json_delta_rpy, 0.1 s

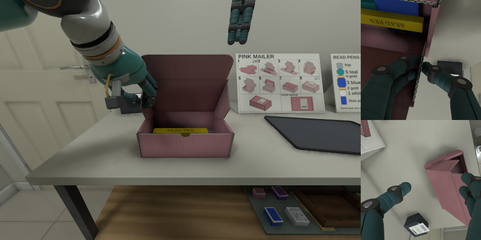R 576 -144 1112, 17 -6 -98, -92 36 -18, 76, tips 0 -24 145, 12 69 147, -12 69 147. L 517 94 960, 68 -11 -72, 1 99 -14, 0, tips 0 7 145, 12 -5 145, -12 -8 146. Base. Head 0 25. Camera 200 0 1053, 91 0 -42, 0 -100 0

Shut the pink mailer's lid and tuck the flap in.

{"right": {"position": {"x": 4.4, "y": 24.0, "z": -2.1}, "rotation": {"roll": 0.2, "pitch": 2.2, "yaw": 7.0}}}
